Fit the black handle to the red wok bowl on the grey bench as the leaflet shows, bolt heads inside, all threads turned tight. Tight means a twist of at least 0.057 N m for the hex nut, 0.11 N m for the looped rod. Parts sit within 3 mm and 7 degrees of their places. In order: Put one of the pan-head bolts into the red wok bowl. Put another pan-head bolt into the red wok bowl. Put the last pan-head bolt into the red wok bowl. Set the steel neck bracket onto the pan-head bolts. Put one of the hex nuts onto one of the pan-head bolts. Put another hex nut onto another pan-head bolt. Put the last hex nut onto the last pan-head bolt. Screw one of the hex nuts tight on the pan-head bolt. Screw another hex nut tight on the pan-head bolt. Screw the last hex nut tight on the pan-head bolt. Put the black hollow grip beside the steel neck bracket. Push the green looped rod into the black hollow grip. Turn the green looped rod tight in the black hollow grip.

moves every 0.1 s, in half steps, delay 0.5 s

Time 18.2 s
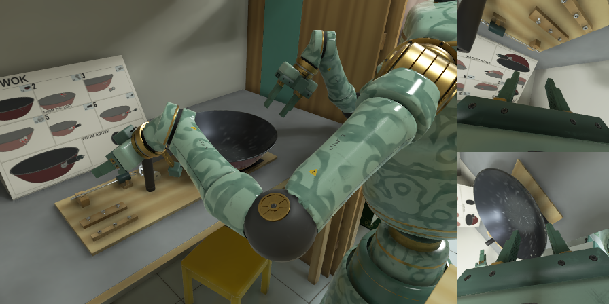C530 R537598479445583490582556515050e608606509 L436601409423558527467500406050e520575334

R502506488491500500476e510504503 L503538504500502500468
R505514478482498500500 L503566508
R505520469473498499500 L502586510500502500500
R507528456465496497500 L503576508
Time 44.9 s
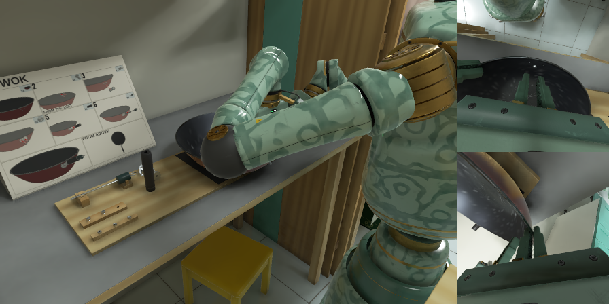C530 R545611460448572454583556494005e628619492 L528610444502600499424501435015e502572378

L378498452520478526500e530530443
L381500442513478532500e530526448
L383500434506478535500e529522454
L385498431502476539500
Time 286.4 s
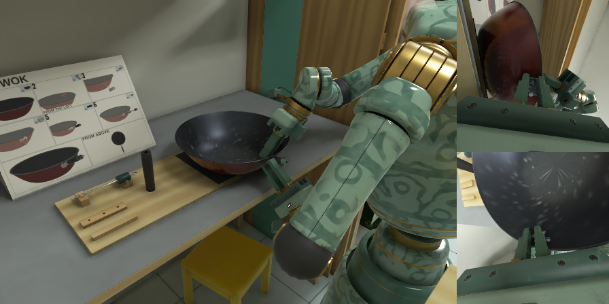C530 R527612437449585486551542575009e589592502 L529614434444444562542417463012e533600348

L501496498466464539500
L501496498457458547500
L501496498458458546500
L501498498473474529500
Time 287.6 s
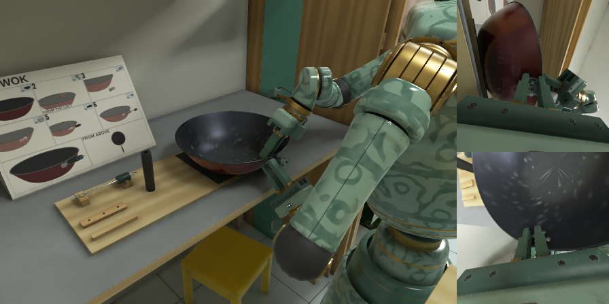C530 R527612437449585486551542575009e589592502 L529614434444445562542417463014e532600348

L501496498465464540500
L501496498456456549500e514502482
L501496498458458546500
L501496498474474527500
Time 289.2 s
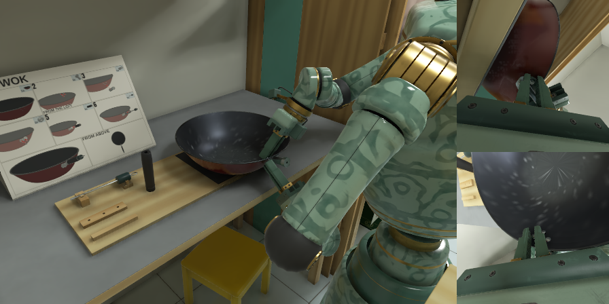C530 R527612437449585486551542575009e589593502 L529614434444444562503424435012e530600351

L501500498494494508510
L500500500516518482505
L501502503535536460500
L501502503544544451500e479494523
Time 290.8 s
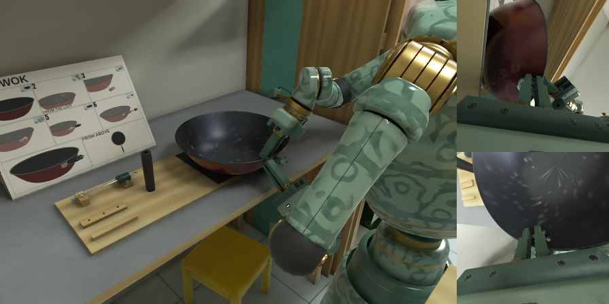C530 R527612437449585486551542575009e589592502 L529614434444444562533417455008e532600349

L500502504542540454500
L499500502527526471500
L500500500505506494488
L501498498483482520500
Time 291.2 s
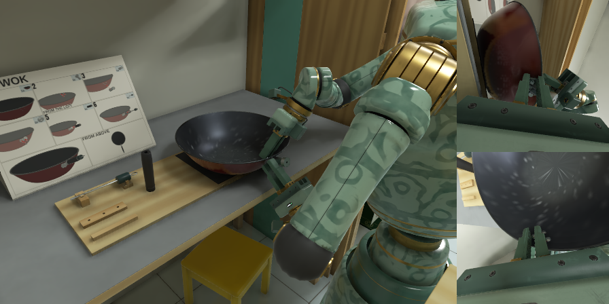C530 R527612437449585486551542575009e589592502 L529614434444445562542417463012e532600348

L501496498466464539500e511502488
L502496496457458547500
L502496496458460546500
L501498498473474529500
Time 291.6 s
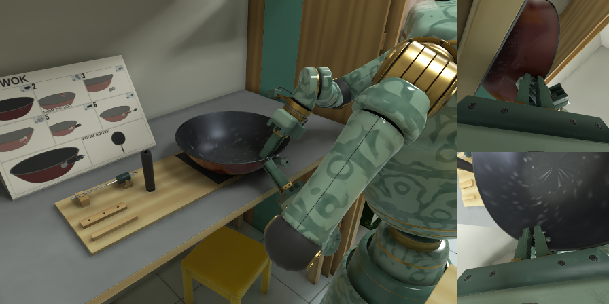C530 R527612437449585486551542575009e588592502 L529614434444444561503425434012e529600352

L503500499491490509510
L501500498499498502505
hold
hold
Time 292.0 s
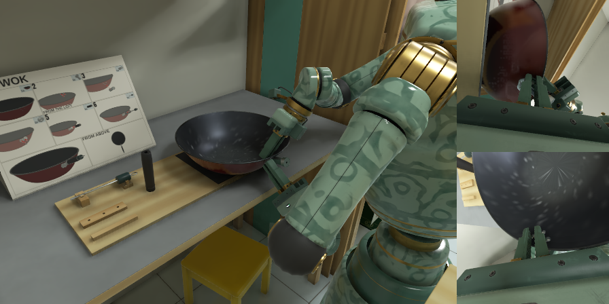C530 R527612437449585486551542575009e589592502 L529614434444444562533417455007e531600349

hold
hold
L501500503518518478500
L501502503538536459500
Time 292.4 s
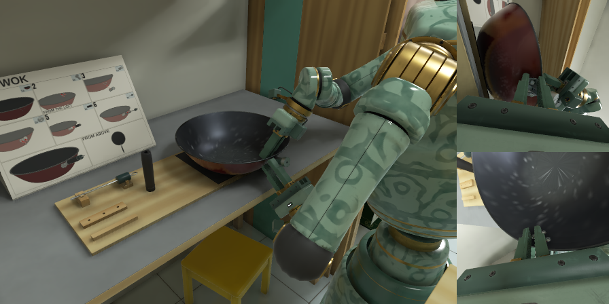C530 R527612437449585486551542575009e589592502 L529614434444445562548418470014e533601348

L500502504544544451500
L501502503541542456500e477494522
L501502503526526473500
L500500500506506492488
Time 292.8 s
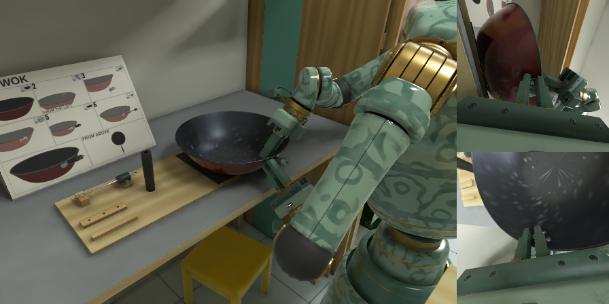C530 R527612437449585486551542575009e589592502 L529613434444444562547418468012e533601348

L501498498484482518500
L501496498466466539500
L501496498457458547500
L501496498458458546500
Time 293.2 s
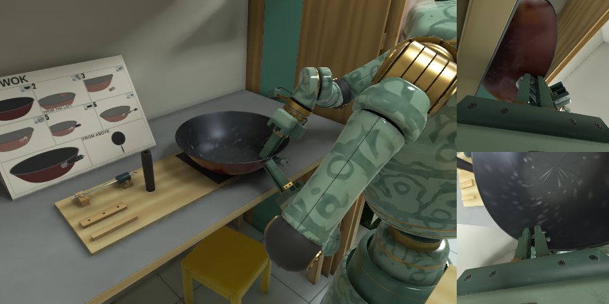C530 R527612437449585486551542575009e589592502 L529614434444444562505424436012e530600351

L501498498473472529500
L501498498494494508510
L500500500516518482504
L500502500536536462500e482496518
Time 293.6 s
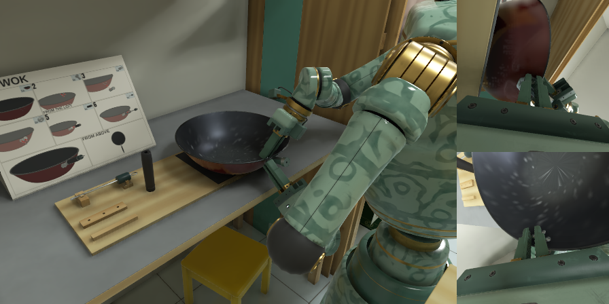C530 R527612437449585486551542575009e588592502 L529614434444444562527418450008e531600350

L501502503543542453500
L500502504542542454500
L501500503527526471500
L502500501506506492488
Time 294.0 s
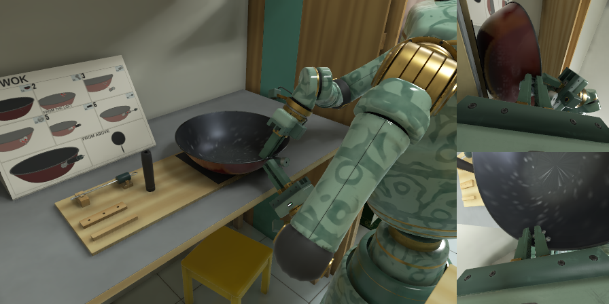C530 R527612437449585486551542575009e588592502 L529614434444445562545417467015e533601348

L503498499484482518500
L501498498463464540500
L502496496457458547500e514502482
L502496496458460546500
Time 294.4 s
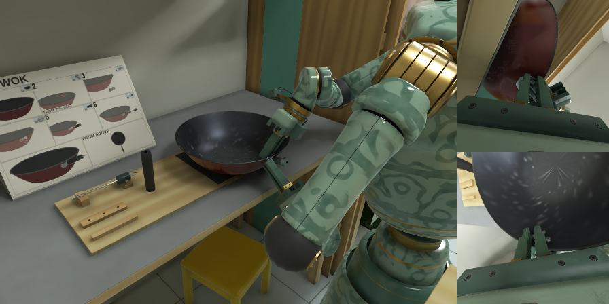C530 R527612437449585486551542575009e588593502 L529614434445444562505424435012e530600351

L501498498473474529500
L501500498494492508510
L500502500516516482505
L501502503537536460500
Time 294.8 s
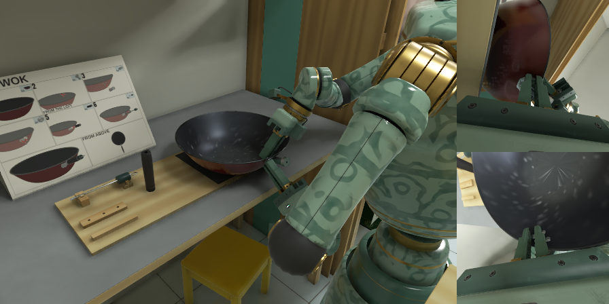C530 R527612437449585486551542575009e588593502 L529614434444444562528418451007e531600350

L501500503544544451500
L501502503542542454500e480494521
L499502502526526473500
L500500500505506494488
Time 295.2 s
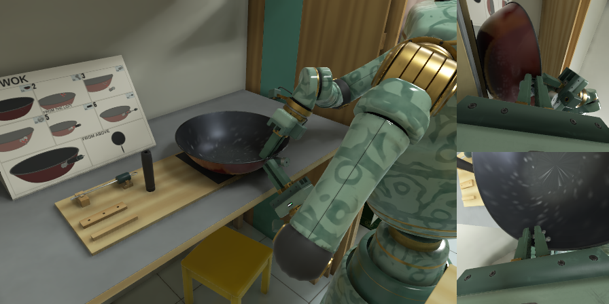C530 R527612437449585486551542575009e588593502 L529614434444445562546417467017e533601348

L501496498484482518500
L501496498466464539500
L503496499457456547500
L503496499458458546500
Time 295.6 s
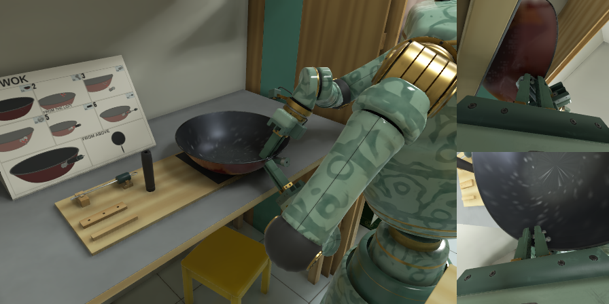C530 R527612437449585486551542575009e588593502 L529614434444445562508422438012e530600351

L503496499473474529500
L501498498494494508510
L500500500516518482505
L501502503536536462500e479494518
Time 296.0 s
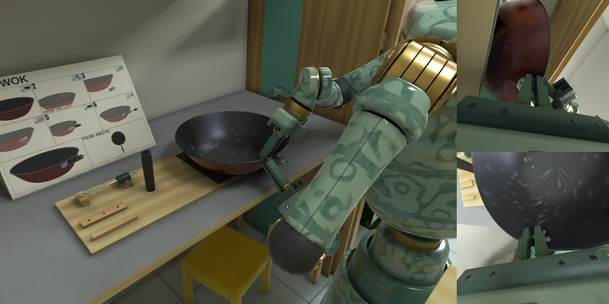C530 R527612437449585487551542575009e589592502 L529614434444444561527418450007e531600350

L501502503543544453500
L501502503542542454500
L499500502527526471500
L500500500506506492488
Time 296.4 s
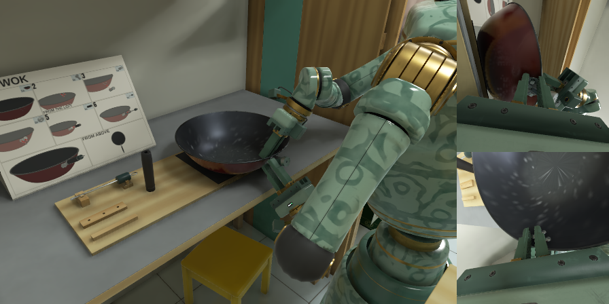C530 R527612437449585487551542575009e588592502 L529613434444445562547418469017e534601348

L501498498484482518500
L501496498465464540500
L501496498457458547500
L501496498458458546500e513502484
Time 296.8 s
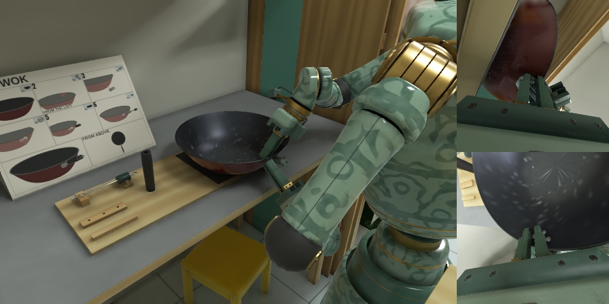C530 R527612437449585486551542575009e588592502 L529614434444444562508422438012e530600351

L501496498473474529500
L501498498494494508510
L500500500516516482504
L501502503537534460500
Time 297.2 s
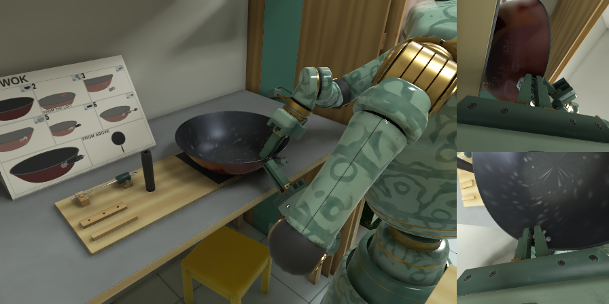C530 R527612437449585486551542575009e589592502 L529614434444444562528418450008e531600350

L501502503543544453500
L501502503542542454500
L499500502527526471500
L502500501505506494488
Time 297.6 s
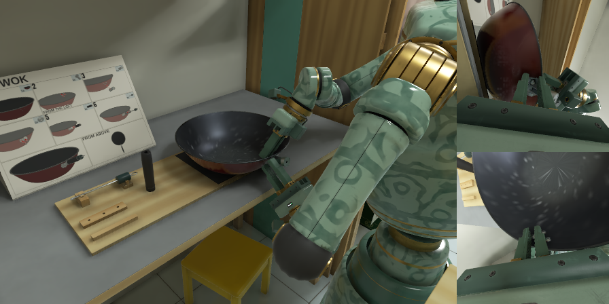C530 R527612437449585486551542575009e588593502 L529614434444445562545417467018e533601348

L503498499483482520500e504500497
L501496498466464539500
L502496496457458547500
L504496497458458546500
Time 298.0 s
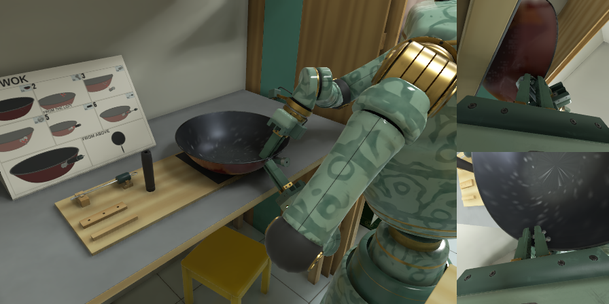C530 R527612437449585486551542575009e588593502 L529614434444445562504424435012e530600351

L503498499473474529500
L503498499494494508510
L500500500516518482505
L499502502536536462500
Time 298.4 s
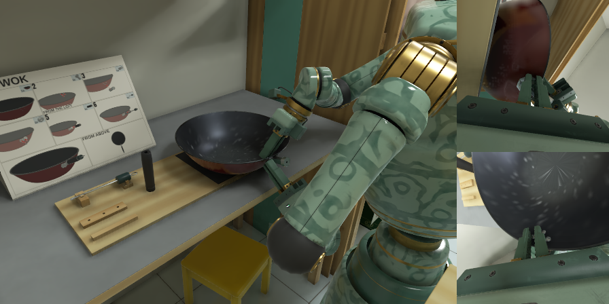C530 R527612437449585486551542575009e589592502 L529614434444444561527418450007e531600351

L501502503543542453500e479496523
L501502503540542453500
L499500502527526471500
L500500500507506495488
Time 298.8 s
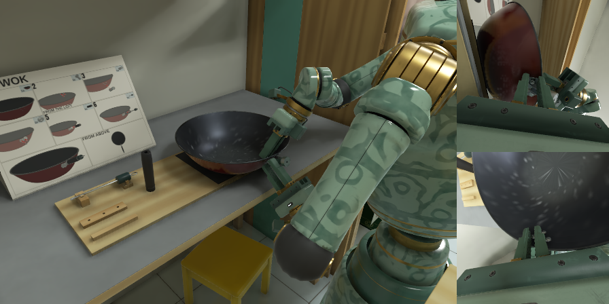C530 R527612437449585486551542575009e589592502 L529613434444445562547418469017e533601348

L503498499484482518500
L501496498464464538500
L501496498457458547500
L501496498458460546500
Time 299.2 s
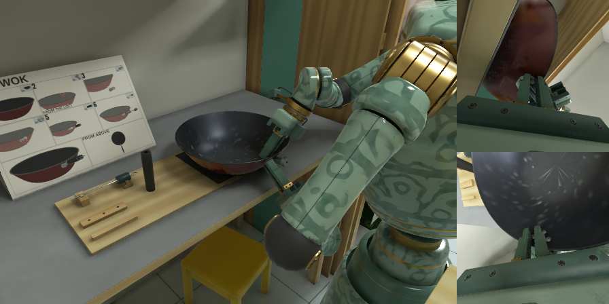C530 R527612437449585486551542575009e589592502 L529614434444445562504423436012e529600351

L503498499473474529500
L503498499492490511510
L503498499499498502504
L503498499500500500500
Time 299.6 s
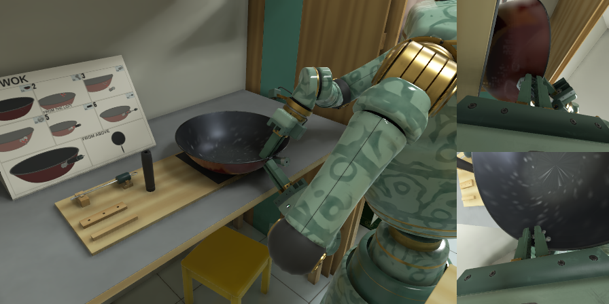C530 R527612437449585486551542575009e589592502 L529614434444445562527417450008e531600350

hold
L500500500
hold
hold
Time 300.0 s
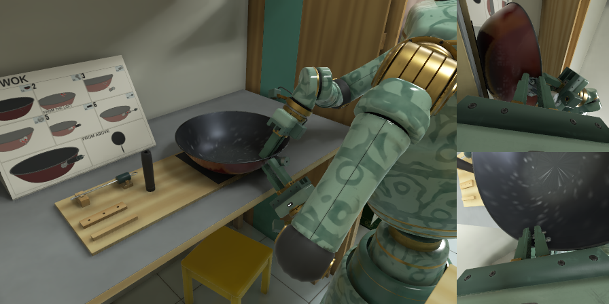C530 R527612437449585487551542575009e589592502 L529614434444445562548418470017e534601348

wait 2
L499500502519518481500e487496511
L496502503537536460500
L498502504543544453500
L501502503542542454500
L500502500527526471500
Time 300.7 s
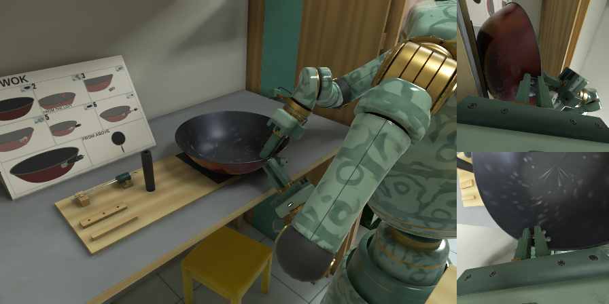C530 R527612437449585486551542575009e589592502 L529613434444445562548418470012e534601347

L500500500506506492488
L500498500483482520500
L501496498463464540500e511504488
L501496498457456547500
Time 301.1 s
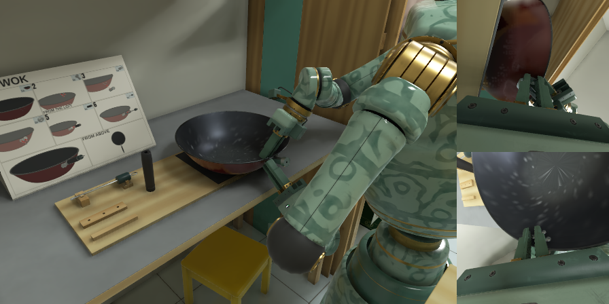C530 R527612437449585486551542575009e589592502 L529614434444444562514421441012e531600350

L501496498458458546500
L501498498473474529500
L501498498492494507510
L500500500516516482505
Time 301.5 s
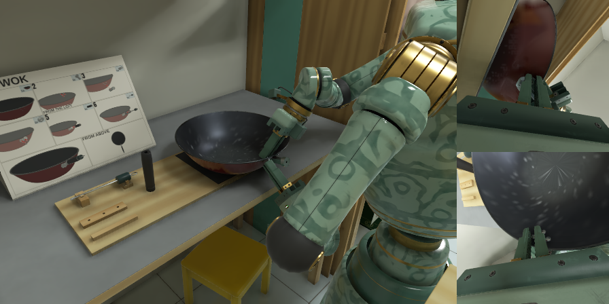C530 R527612437449585487551542575008e589592502 L529614434444444561516420442007e530600351

L499502502537534460500
L501502503544544451500
L501502503542542454500e477494522
L502502501527526471500
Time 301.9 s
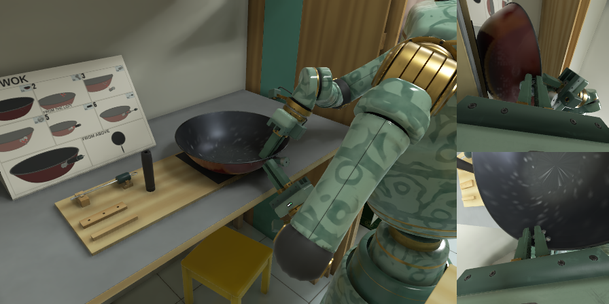C530 R527612437449585487551542575008e589592502 L529613434444444562548418469007e533601348

L500500500505506494488
L501498498484484518500
L501496498466464539500
L501496498457456547500
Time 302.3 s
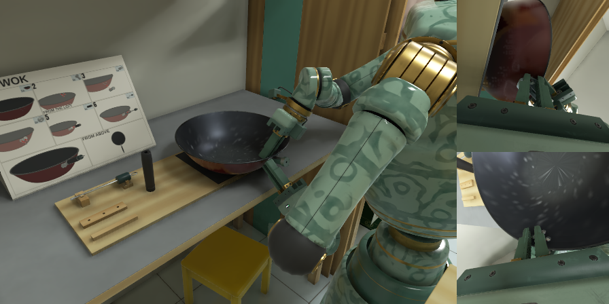C530 R527612437449585487551542575008e588592502 L529614434444445562513420441012e531600350

L501496498458458546500
L501496498473474529500
L501498498494494508510
L500500500516518482504
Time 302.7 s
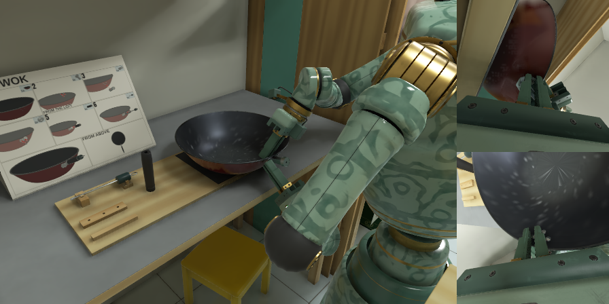C530 R527612437449585487551542575009e588593502 L529614434444445562515420442008e530600351

L501502503536536462500e481494519
L501502503543544453500
L501502503542540454500
L500500500527524471500
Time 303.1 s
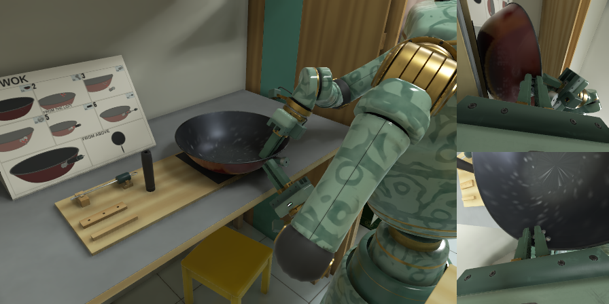C530 R527612437449585487551542575008e588593502 L529614434444445562548418469008e533601348

L500500500506506492488
L500498500484484518500
L501496498463464540500
L501496498456456549500
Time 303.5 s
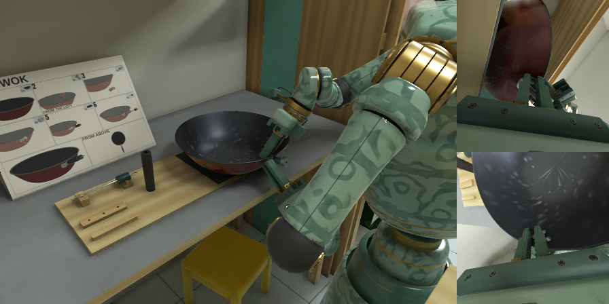C530 R527612437449585486551542575009e589592502 L529614434444444562514420441012e530600351

L501496498458458546500e515504485
L501498498473474529500
L500500500495494506510
L500500500516518482505
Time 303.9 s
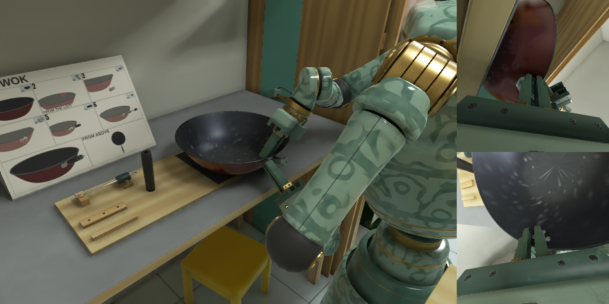C530 R527612437449585486551542575009e589592502 L529614434444444561516420442007e530600351

L499502502534536461500
L501502503543542453500
L501502503542540454500
L501502503527526471500
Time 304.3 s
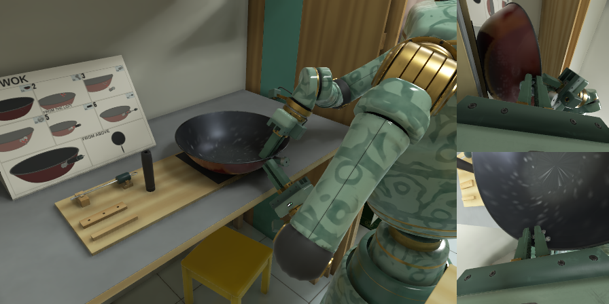C530 R527612437449585486551542575008e589592502 L529613434444444562548418469007e533601348

L500500500506508492488
L501498498482484518500e502498496
L501496498463464540500
L502496496457456547500
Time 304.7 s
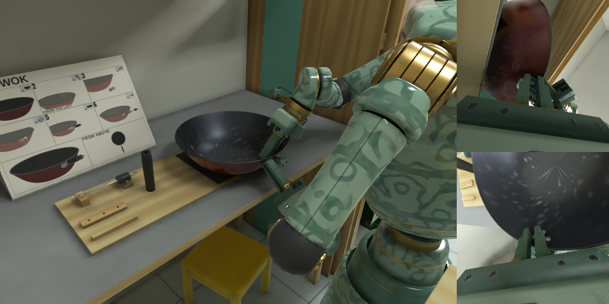C530 R527612437449585487551542575009e588592502 L529614434444444561514421441012e531600350

L502496496458458546500
L501498498473474529500
L501498498494494508510
L500500500516516482505
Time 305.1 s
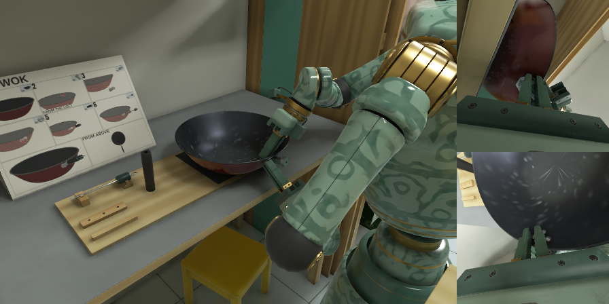C530 R527612437449585487551542575009e589592502 L529614434444445562515420442007e530600351

L499502502536536462500e482496518
L501502503543544453500
L501502503542542454500
L501502503527526471500
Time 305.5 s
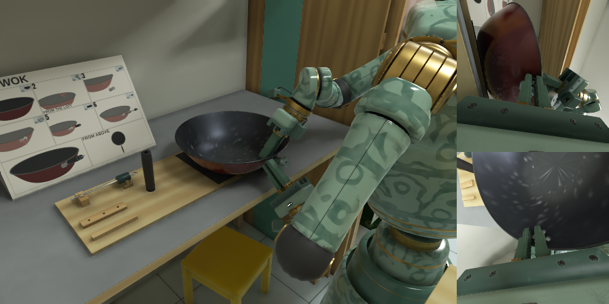C530 R527612437449585486551542575008e589592502 L529613434444444562548418469007e533601348

L500500500506506492488
L501498498484482518500
L501496498463464540500
L501496498457456547500e513504484
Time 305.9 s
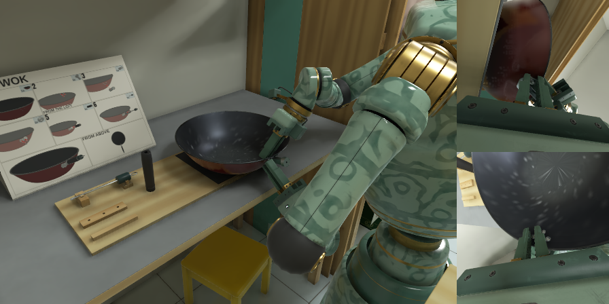C530 R527612437449585486551542575009e589592502 L529614434444444562520419445012e531600350

L501496498458458546500
L501496498473474529500
L501498498494494508510
L500500500518518482504
